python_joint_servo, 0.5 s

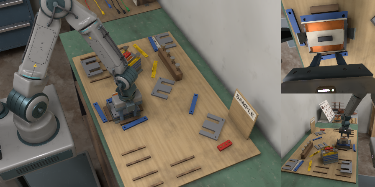R joints -32 29 -49 133 41 34 41, 412 -65 51, 0 0 -100, 100 -1 0, 46. Torso joints 457. Base. Camera 143 -849 1138, 25 61 -76, 92 -39 -1
arm.servo_j([-0.563, 0.505, -0.864, 2.323, 0.718, 0.594, 0.718])
arm.gripper.move(0.046)
torso.move(0.457)
base.move(0.000, 0.000, 0.000)

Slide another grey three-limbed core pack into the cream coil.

arm.servo_j([-0.581, 0.503, -0.864, 2.327, 0.720, 0.594, 0.732])
base.move(0.000, 0.000, -0.001)
